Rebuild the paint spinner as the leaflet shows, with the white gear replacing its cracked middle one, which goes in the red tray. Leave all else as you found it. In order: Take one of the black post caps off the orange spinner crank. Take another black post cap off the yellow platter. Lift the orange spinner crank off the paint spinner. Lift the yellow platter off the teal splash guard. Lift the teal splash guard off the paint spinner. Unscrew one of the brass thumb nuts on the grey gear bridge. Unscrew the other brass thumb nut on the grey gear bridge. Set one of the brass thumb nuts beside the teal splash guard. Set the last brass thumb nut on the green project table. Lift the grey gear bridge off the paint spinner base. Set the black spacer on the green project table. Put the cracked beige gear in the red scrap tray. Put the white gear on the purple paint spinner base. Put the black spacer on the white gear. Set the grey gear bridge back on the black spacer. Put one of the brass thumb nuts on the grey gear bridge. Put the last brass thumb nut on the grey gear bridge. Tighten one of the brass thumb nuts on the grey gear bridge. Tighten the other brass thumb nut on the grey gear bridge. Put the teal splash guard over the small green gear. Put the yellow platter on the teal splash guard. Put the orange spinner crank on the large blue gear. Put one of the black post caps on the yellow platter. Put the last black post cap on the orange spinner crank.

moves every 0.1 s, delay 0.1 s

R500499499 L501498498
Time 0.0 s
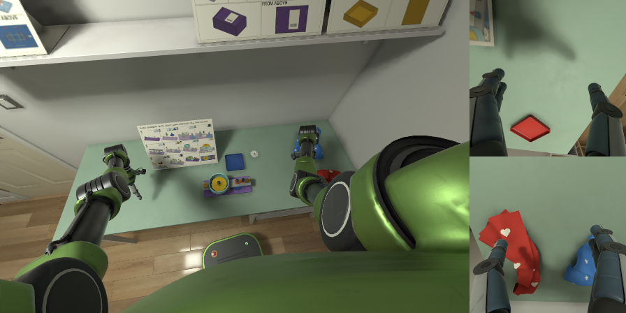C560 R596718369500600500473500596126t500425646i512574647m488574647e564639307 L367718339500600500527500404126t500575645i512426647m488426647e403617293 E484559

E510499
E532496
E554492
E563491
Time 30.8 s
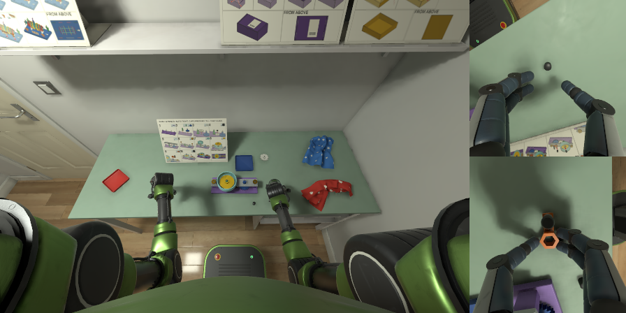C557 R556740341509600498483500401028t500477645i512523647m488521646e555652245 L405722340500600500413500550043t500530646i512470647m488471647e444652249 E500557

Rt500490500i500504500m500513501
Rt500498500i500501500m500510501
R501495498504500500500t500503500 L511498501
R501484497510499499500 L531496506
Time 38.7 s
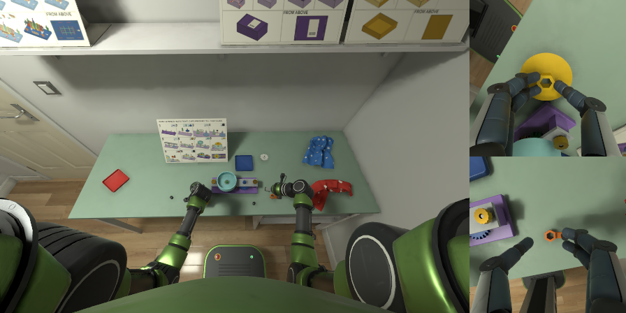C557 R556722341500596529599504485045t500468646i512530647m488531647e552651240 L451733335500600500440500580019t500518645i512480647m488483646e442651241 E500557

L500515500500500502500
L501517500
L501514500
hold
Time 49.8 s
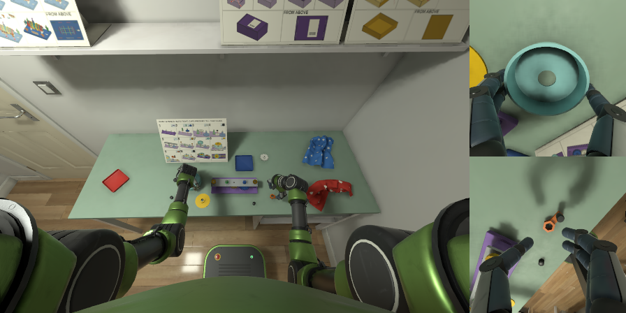C557 R556722341500600500560500420045t500468646i512530647m488531647e554651242 L432738365502600501440501580114t500565645i512433646m488434647e443649270 E500557

Lm500494500
Li500496500
hold
L500498499
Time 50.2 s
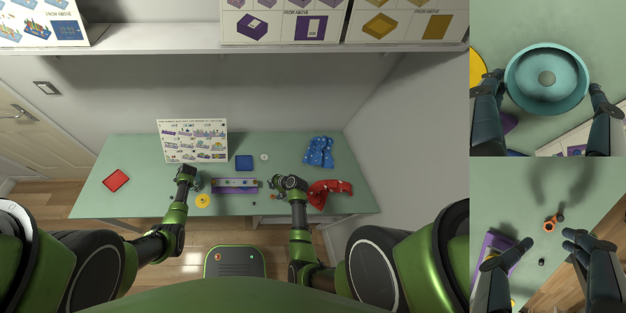C557 R556722341500600500560500420045t500468646i512530647m488531647e554651242 L432738365502600501440501580126t500575645i512425646m488426647e443649270 E500557

L500489499
L500479499
L500470499500500501500
L500468499499500502500
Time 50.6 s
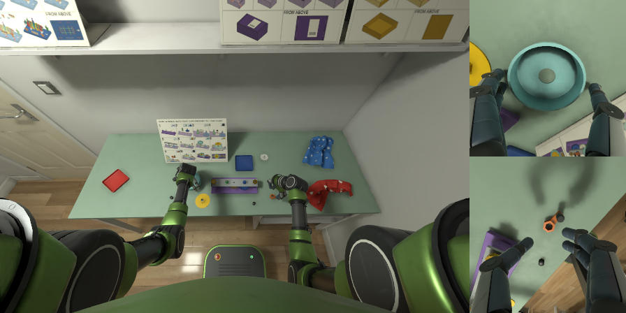C557 R556722341500600500560500420045t500468646i512530647m488531647e554651242 L432734365502600501440501580126t500576645i512425646m488426647e444649269 E500557

L500475499499500502500
hold
L500494499
hold
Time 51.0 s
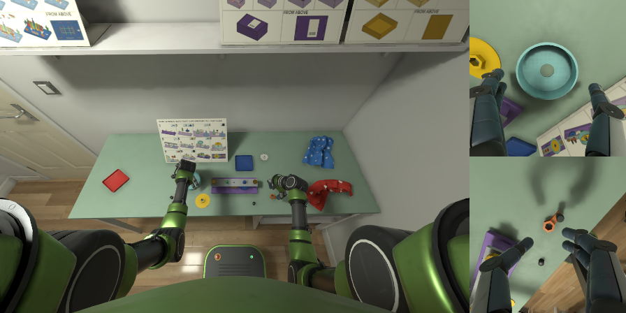C557 R556722341500600500560500420045t500468646i512530647m488531647e554651242 L431727365500600500440500580126t500576645i512425646m488426647e444650267 E500557

hold
hold
hold
B495501500
B489501500
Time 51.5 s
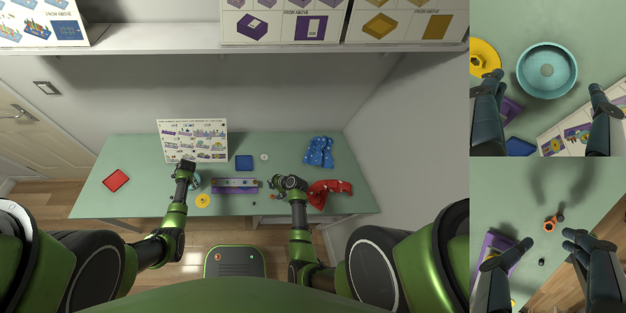C557 R556722341500600500560500420045t500468646i512530647m488531647e554651242 L432727365500600500440500580126t500576645i512425646m488426647e444650267 E500557

R500499498 B489501500
hold
hold
hold
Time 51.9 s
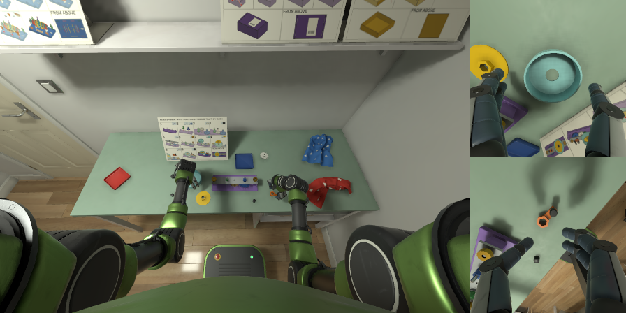C557 R556722342500600501560501420045t500468646i512530647m488531647e554652244 L432726366500600500440500580126t500576645i512425646m488426647e444650269 E500557

hold
hold
hold
hold
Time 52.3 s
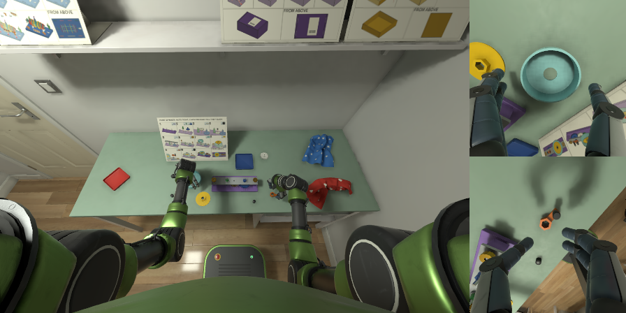C557 R556723340500600500560500420045t500468646i512530647m488531647e554651241 L431727364500600500440500580126t500576645i512425646m488426647e444650266 E500557

hold
hold
hold
R483496514t500503500i500497500m500496500 L517493499t500496501i500504501m500503500
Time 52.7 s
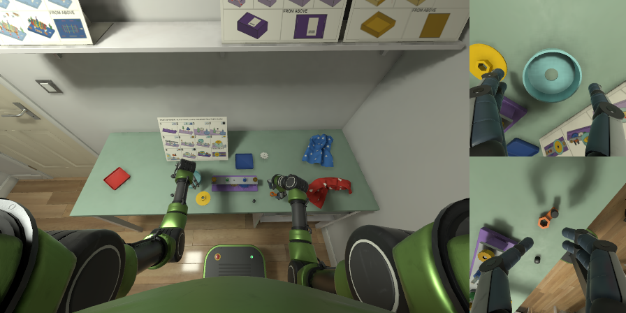C557 R556722341500600500560500420045t500468646i512530647m488531647e554652243 L432727365500600500440500580126t500576645i512425646m488426647e444650267 E500557

R467492526t500503499m500497499 L535486496t500487501i500513501m500512500
R453489536t500503500i500497500m500497500 L549481494i500513500
R447489540t500504499i500497499m500497499 L554481494t500489499i500511499m500510499
R445491542t500499500i500499500m500499500 L557483495t500490499i500510499m500510499
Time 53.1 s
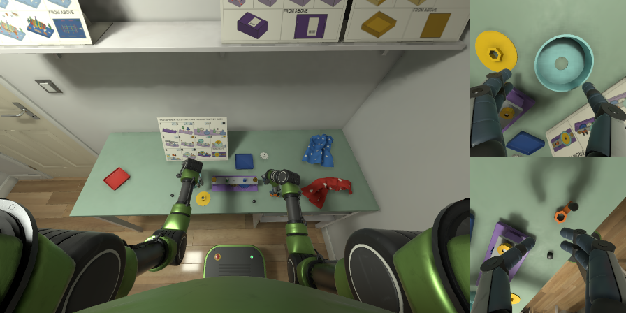C557 R546721349500600500560500420039t500471645i512528647m488528647e555652248 L442723364500600500440500580109t500564646i512438647m488437647e445650265 E500557

R447493541t500500501 L558487495t500489500i500511500m500511500
R461495530 L559490495t500488500i500512500m500512500
L556494495t500488500i500512500m500512500
R491498505 L541496495t500489500i500512500m500512500
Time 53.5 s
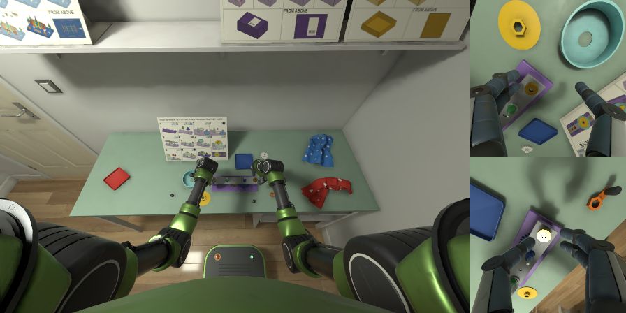C557 R531719360500600500560500420038t500471646i512527647m488527646e553651261 L460719362500600500440500580084t500551646i512450647m488450647e448650265 E500557

Lt500488500i500512500m500512500
Rt500500499 L510498497t500488500i500512500m500512500
L503499499t500488500i500512500m500512500
Li500507500m500507500
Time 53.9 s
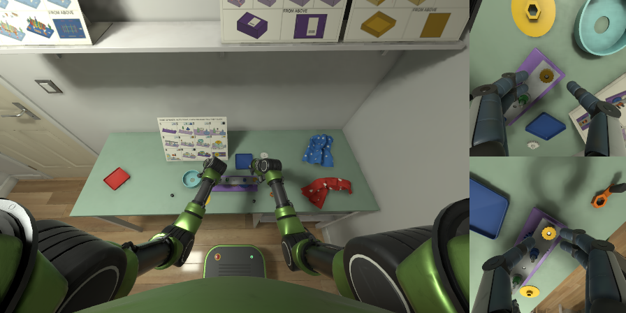C557 R530718361500600500560500420038t500472646i512527647m488527646e552651262 L468718362500600500440500580057t500538646i512464647m488463647e450650267 E500557

Lt500496500i500503500m500503500
Lt500496500i500503500m500503500
Li500502500m500502500
Lt500499500i500501500m500501500
Lt500498500i500501500m500501500
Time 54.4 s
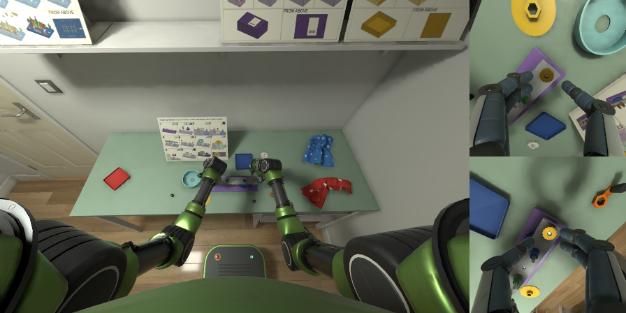C557 R530718361500600500560500420038t500472645i512527647m488527646e552651262 L468719362500600500440500580043t500530646i512470647m488470647e451650267 E500557

R500505499 L500505499t500495498i500504499m500504499
R500515500 L500515499t500498500i500501500m500501500
R500520500 L500520500t500495499i500504499m500504499
R500520499 L500520499t500500501i500501500m500501500
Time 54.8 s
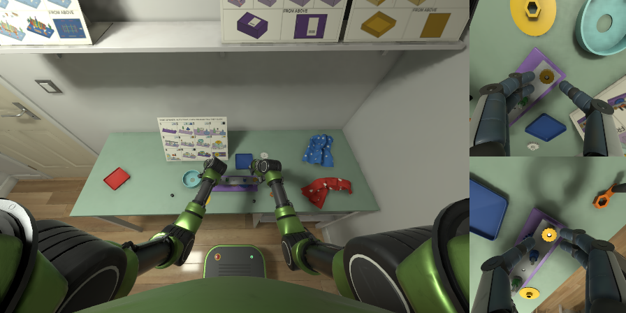C557 R530721362500600500560500420038t500472645i512527647m488527646e552651263 L468721362500600500440500580038t500527645i512472646m488471646e451650267 E500557

R500514499 L500514499t500501500
R500508499
Lt500502500
L500501499
